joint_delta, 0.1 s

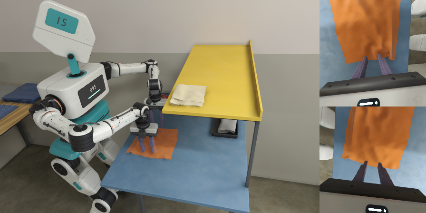R joints 92 22 -98 98 92 -78 -23, 434 -35 41, -1 7 -100, 99 16 0, 40. L joints 75 50 -80 118 82 -90 -15, 397 184 39, 1 -6 -100, -99 -15 0, 40. Torso joints 289. Base. Camera 887 -815 841, -36 77 -52, 92 37 -9

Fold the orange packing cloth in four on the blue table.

R491499495498491508500500 L504501479497493518502500 B500500500
